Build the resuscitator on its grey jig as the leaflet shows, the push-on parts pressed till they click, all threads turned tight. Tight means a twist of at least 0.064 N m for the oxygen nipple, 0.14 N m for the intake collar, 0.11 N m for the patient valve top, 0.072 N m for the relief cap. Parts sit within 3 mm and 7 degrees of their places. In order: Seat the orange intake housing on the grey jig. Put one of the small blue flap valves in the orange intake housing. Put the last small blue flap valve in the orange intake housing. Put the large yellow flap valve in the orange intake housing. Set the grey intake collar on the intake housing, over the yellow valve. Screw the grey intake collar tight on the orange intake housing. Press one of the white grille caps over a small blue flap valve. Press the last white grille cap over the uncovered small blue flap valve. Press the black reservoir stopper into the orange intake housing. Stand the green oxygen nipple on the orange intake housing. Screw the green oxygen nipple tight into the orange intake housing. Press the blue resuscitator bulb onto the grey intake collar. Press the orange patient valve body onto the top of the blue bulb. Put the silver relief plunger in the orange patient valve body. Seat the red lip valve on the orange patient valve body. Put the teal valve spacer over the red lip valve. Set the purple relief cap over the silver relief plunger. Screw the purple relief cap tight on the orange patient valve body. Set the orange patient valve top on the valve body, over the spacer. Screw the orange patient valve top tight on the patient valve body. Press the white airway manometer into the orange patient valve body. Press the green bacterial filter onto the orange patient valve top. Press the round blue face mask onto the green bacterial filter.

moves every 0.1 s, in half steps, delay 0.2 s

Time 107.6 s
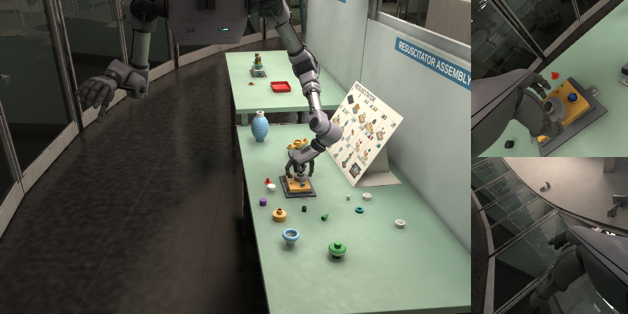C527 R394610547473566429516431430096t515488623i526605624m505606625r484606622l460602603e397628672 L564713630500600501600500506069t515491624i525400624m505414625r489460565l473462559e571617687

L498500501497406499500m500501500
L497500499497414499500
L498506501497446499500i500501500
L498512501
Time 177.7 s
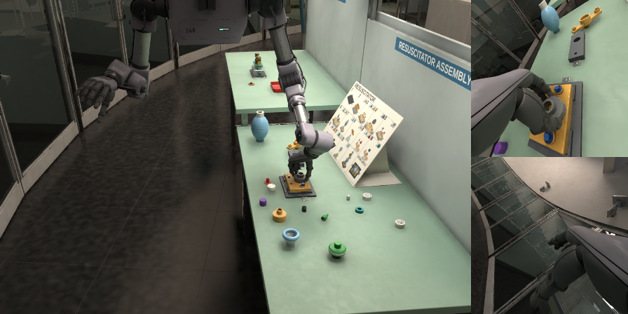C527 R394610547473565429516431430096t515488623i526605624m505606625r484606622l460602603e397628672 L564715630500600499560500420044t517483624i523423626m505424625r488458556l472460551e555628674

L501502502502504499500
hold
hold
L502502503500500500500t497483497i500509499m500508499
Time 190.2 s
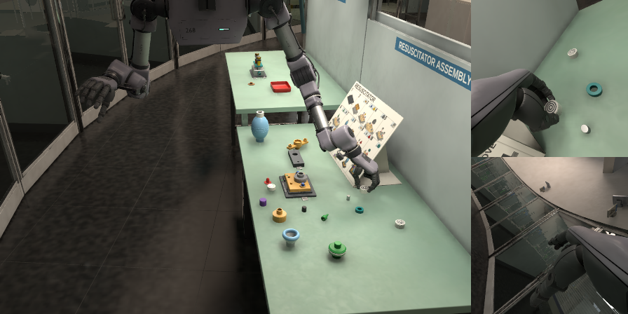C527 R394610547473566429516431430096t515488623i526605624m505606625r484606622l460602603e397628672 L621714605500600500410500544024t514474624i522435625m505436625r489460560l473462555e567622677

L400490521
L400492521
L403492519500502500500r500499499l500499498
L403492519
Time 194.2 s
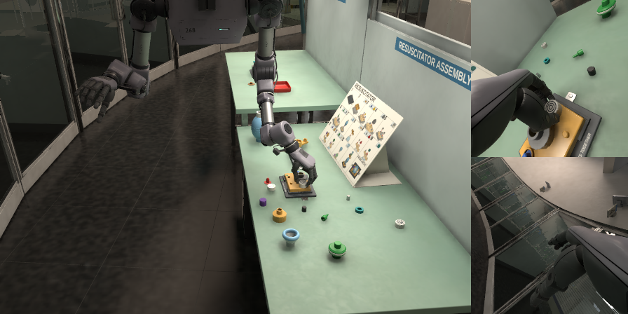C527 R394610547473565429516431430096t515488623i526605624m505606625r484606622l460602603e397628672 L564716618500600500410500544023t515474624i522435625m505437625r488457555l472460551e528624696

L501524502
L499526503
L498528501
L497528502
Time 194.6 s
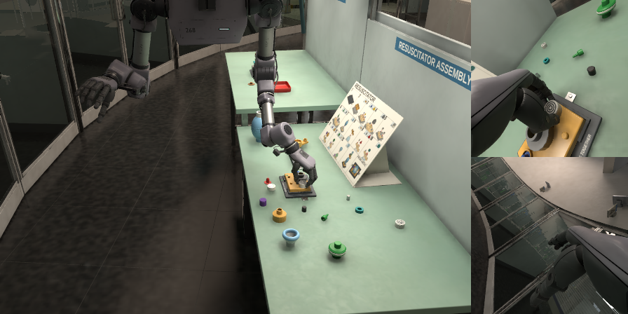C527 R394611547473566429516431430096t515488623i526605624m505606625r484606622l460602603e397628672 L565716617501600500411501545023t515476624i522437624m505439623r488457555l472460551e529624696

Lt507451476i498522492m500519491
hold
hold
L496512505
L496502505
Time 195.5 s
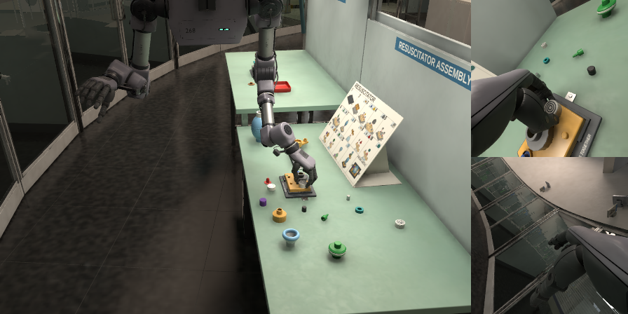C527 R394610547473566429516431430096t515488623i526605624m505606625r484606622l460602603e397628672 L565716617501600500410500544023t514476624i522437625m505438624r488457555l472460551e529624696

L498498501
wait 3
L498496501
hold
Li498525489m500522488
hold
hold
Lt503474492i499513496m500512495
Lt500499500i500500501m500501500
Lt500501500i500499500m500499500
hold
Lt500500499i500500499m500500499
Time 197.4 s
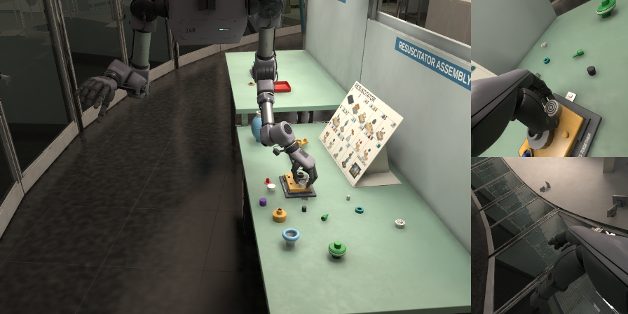C527 R394610547473566429516431430096t515488623i526605624m505606625r484606622l460602603e397628672 L564716618500600500410500544030t513478624i522432625m505434625r488457556l472460551e529624696

Lm500494500r500501506l500501504
Ll500501504
Ll500501503
Ll500501502
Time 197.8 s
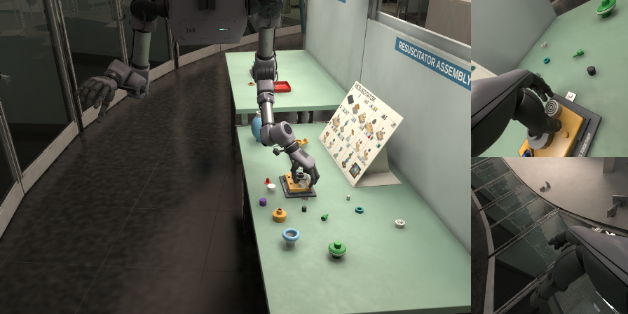C527 R394610547473566429516431430096t515488623i526605624m505606625r484606622l460602603e397628672 L565716618500600500410500544049t515485624i523421625m505422625r489461564l473461556e529624696

L500498500
L500494500
L500484500r500500501
L503468498
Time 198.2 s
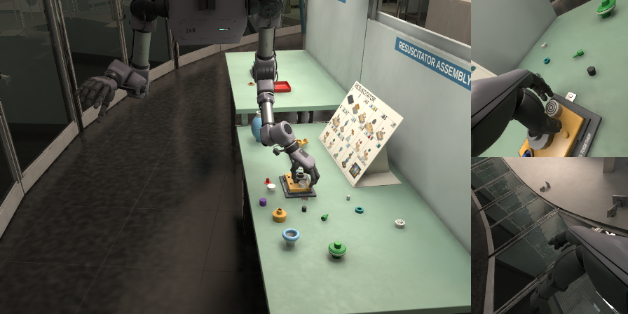C527 R394610547473566429516431430096t515488623i526605624m505606625r484606622l460602603e397628672 L565715618500600500410500544050t515486624i523421625m505421625r489460565l473463559e529624696

L514456489
L536454475
L556456457
L569460444
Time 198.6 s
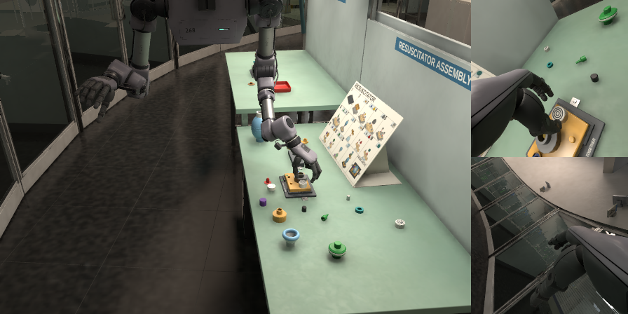C527 R394610548473566429516431430096t515488623i526605624m505606625r484606622l460602603e397628672 L567708616500600500410500544050t515486624i523421625m505421625r489460566l473463559e529623698

L577464439
L579468438
L581470437
L582472438
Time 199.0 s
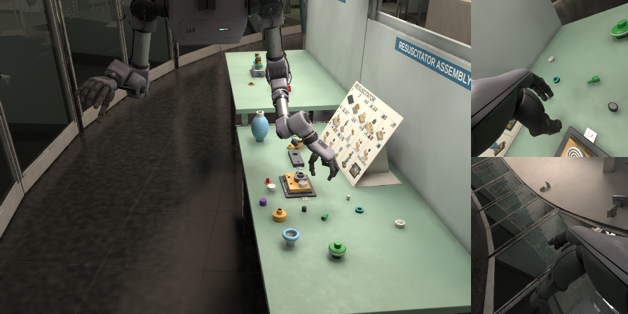C527 R394610547473566429516431430096t515488623i526605624m505606625r484606622l460602603e397628672 L582700604500600500410500545050t515486624i523421625m505421625r489460566l473463559e542625692

L582472438
L582472438
L582474436
L579474438
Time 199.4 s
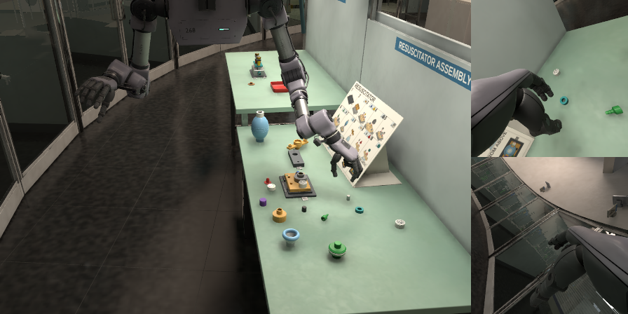C527 R394610547473566429516431430096t515488623i526605624m505606625r484606622l460602603e397628672 L600694590500600500410500545050t515486624i523421625m505421625r489460566l473463559e559625681

L579474438
L581474437
L579474438
L575476443
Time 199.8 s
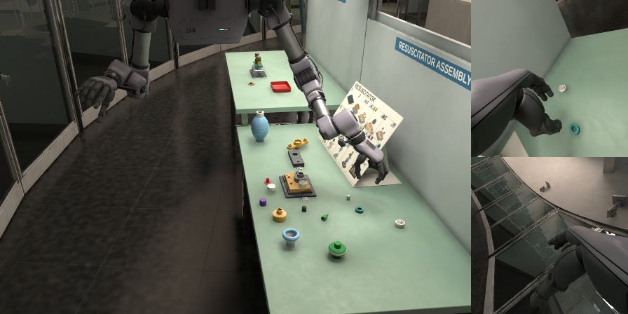C527 R394610547473566429516431430096t515488623i526605624m505606625r484606622l460602603e397628672 L618688576500600500410500545050t515486624i523421625m505421625r489460566l473463559e570623666

L568478450
L558480456
L546484464499502498500
L536488470
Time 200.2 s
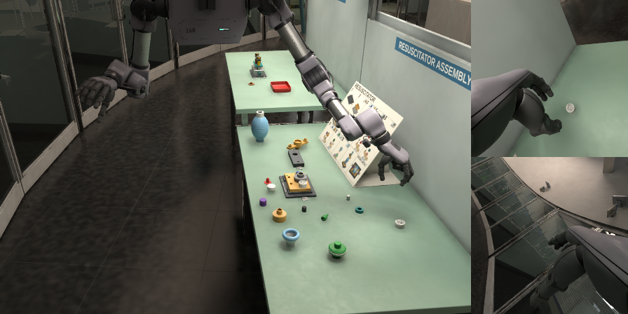C527 R394610547473565429516431430096t515488623i526605624m505606625r484606622l460602603e397628672 L634683564500600500410500545050t515486624i523421625m505421625r489460566l473463559e576619649

L524492482
L512496492
L502498499
hold
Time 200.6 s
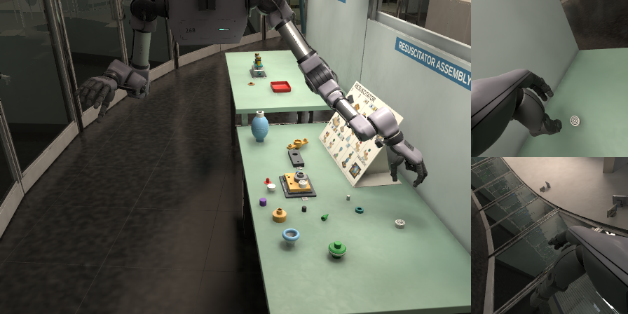C527 R394610547473565429516431430096t515488623i526605624m505606625r484606622l460602603e397628672 L641681558500600500411500545050t515486624i523421625m505421625r489460566l473463559e578616639

hold
R500504500 L500504500
R500514500e500512500 L500514500e499512498
R500526500e499528498 L500528500e500528500
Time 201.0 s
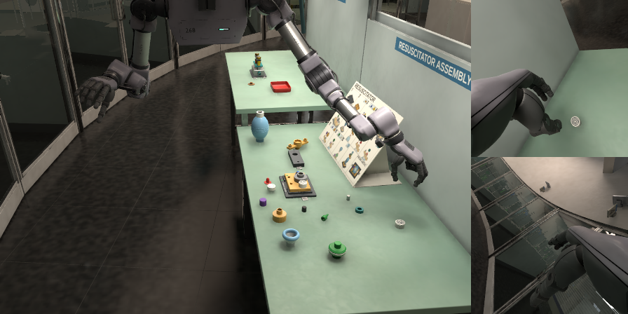C527 R394610547473565429516431430096t515488623i526605624m505606625r484606622l460602603e397628672 L641680558500600500411500545050t515486624i523421625m505421625r489460566l473463559e578616639

R500540500e498540501 L500540500e500540500
R500548500e499542503 L500550500e498544497
R500552500e500540504 L500550500e497544495
R500544500e499540503 L500544500e499540498
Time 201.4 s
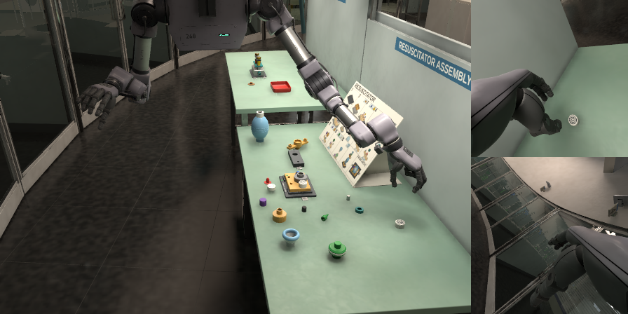C527 R394618547473566429516431430096t515488623i526605624m505606625r484606622l460602603e397633672 L641688558500600500411500545050t515486624i523421625m505421625r489460566l473463559e578621639

R500540500e500540500 L500540500e500540500
R500538500e499540498 L500538500e500540500
R500538500e499540498 L500538500e500540500
R500538500e499540498 L500538500e501540502
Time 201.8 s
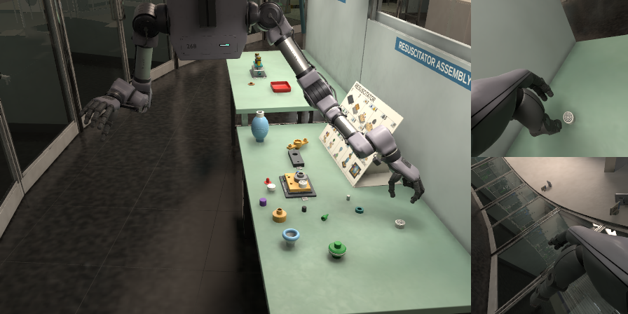C527 R394628547473566429516431430096t515488623i526605624m505606625r484606622l460602603e397642673 L641698558500600500411500545050t515486624i523421625m505421625r489460566l473463559e577630638

R500538500e499540498 L500538500e500540500
R500540500e500540500 L500540500e500540500
R500540500e500540500 L500540500e500540500
R500536500e499542498 L500538500e501540502
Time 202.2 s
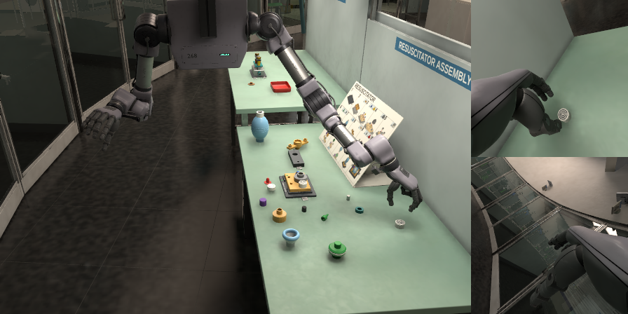C527 R394636547473566429516431430096t515488623i526605624m505606625r484606622l460602603e397651673 L641706558500600500411500545050t515486624i523421625m505421625r489460566l473463559e577639638

R500524500e497540495 L500524500e506536506
R500512500e497524495 L500512500e503522505
hold
hold
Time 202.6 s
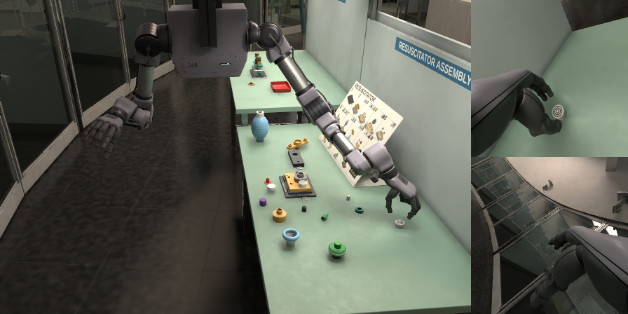C527 R394643547473565429516431430096t515488623i526605624m505606625r484606622l460602603e397660672 L641713558500600500411500545050t515486624i523421625m505421625r489460566l473463559e578648639

hold
hold
L508510505500498500500
L515518509
L516518511500498500500
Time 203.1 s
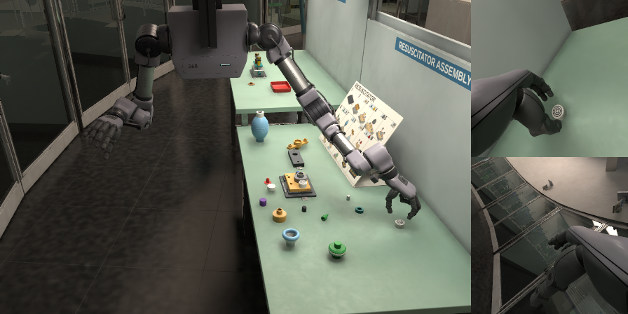C527 R394643547473565429516431430096t515488623i526605624m505606625r484606622l460602603e397660672 L641713558500600500411500545050t515486624i523421625m505421625r489460566l473463559e578649639

L513512509500498500500
L508506505
L503502501
hold
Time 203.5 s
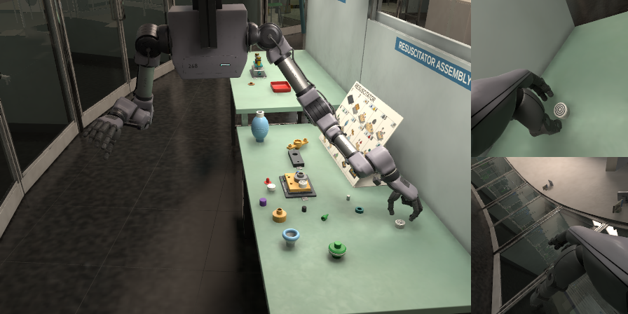C527 R394643547473566429516431430096t515488623i526605624m505606625r484606622l460602603e397660672 L644717560500600500410500544050t515486624i523421625m505421625r489460566l473463559e578648638

hold
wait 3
L497514495t500496500i500503500m500503500
L494526490t500495500i500505500m500504500
L492526488m500504500
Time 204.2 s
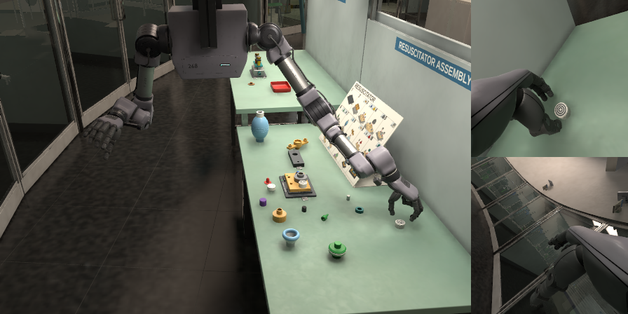C527 R394643547473566429516431430096t515488623i526605624m505606625r484606622l460602603e397660672 L644717560500600500410500544049t515486624i523421625m505421625r489460566l473463559e578648638

L495522492t500496500i500505500m500504500
L498516497t500496500i500505500m500504500
L500510500i500505500m500504500
L500506500t500497500i500505500m500504500
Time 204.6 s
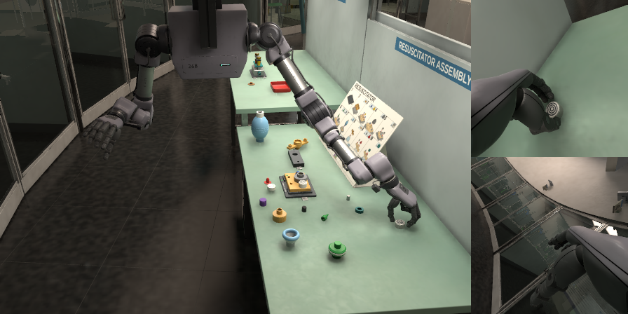C527 R394643547473565429516431430096t515488623i526605624m505606625r484606622l460602603e397660672 L643723558500600500410500544039t515480624i523427625m505426625r489460566l473463559e575648632

Lt500497500i500505500m500504500
Lt500497500i500505500m500504500
Lt500497500i500505500m500504500
Lt500501500i500501500m500504500
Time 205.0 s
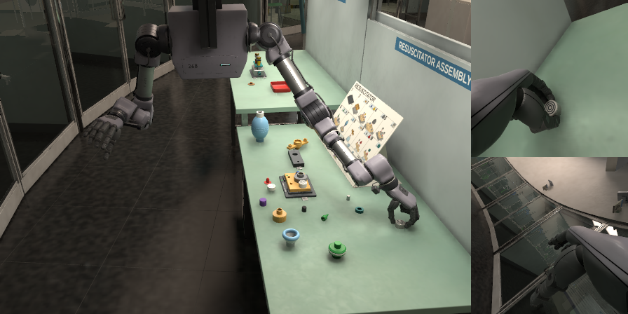C527 R394643547473566429516431430096t515488623i526605624m505606625r484606622l460602603e397660672 L643724558500600500410500544030t515477624i522433625m505431625r489460566l473463559e574648631

L501498502t501500500i500501499m500499500
L501492502t502481495i499510497m500507497r500500498l500500499
L498474501t504463486i499518493m500515493r500500497l500500498
L496460505t506453477i498525490m500522489l500500497
L480458525500502500500m500522489r500500497
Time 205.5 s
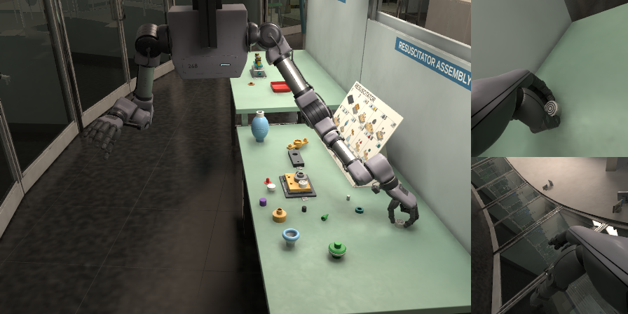C527 R394643547473566429516431430096t515488623i526605624m505606625r484606622l460602603e397660672 L643723559500600500410500544027t515476624i522435625m505434625r489460566l473463559e575648632

L461460546500504500500i498526490m500523489r500500497l500500498
L440472566501506502500l500500498
L431482575499506503500r500500497l500500498
L427488579499506503500
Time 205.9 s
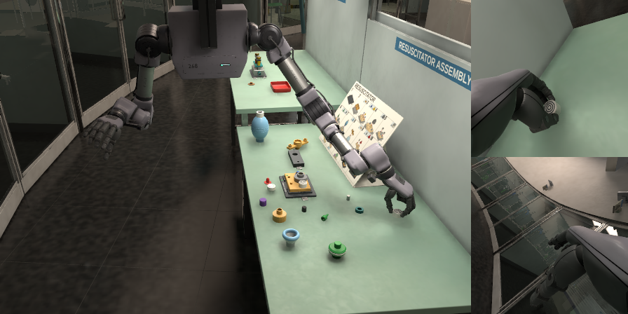C527 R394643547473566429516431430096t515488623i526605624m505606625r484606622l460602603e397660672 L639714564501600500411501545023t514473623i522436625m505434624r489460562l473463556e579650647

L428494581501506502500r500499497l500499498
L430496580501506502500
L432496576501506502500
L444498564r500499498l500499498
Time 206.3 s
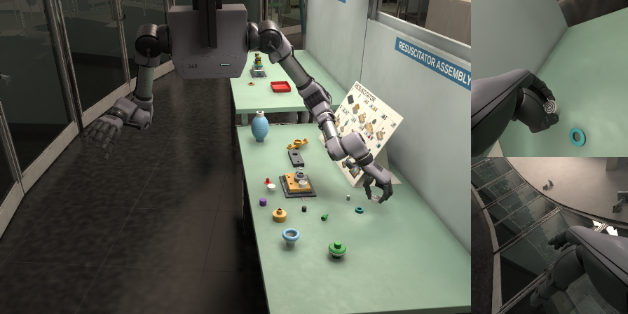C527 R394643547473566429516431430096t515488623i526605624m505606625r484606622l460602603e397660672 L623710581501600500413501549023t514473624i522436625m505434624r489460559l473463554e582647672

L453498553499504503500
L461498544
L471496533500502500500r500499499l500499499
L483498518500502500500
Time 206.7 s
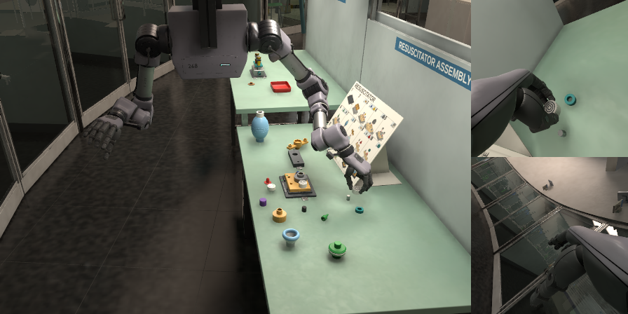C527 R394643547473566429516431430096t515488623i526605624m505606625r484606622l460602603e397660672 L610710595500600500414500552023t514473624i522436625m505434624r488458556l473461552e583640688

hold
hold
hold
hold
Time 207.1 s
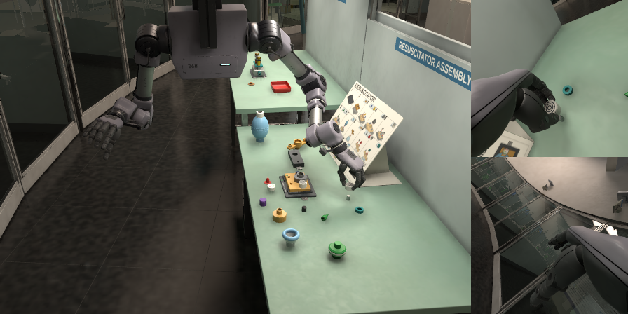C527 R394643547473566429516431430096t515488623i526605624m505606625r484606622l460602603e397660672 L606709600500600500415500553023t514473624i522436625m505434624r488457555l472460551e582638693

B501497504
B503487516
B506474533
B509461549
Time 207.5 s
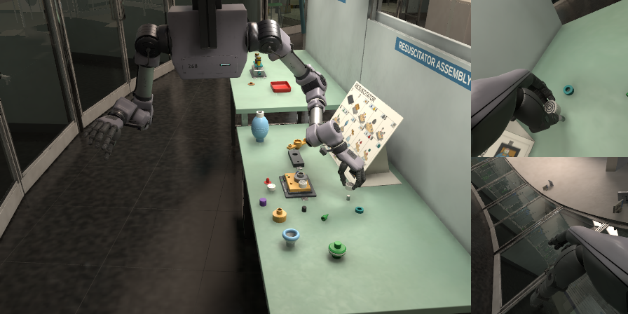C527 R395643546474566429517431430096t515488623i526605624m505606625r484606622l460602603e396660672 L607709601500600500415500552023t514473624i522436625m505434624r488457555l472460551e582638693

B511452559
B513448565
B514448566
B512453560
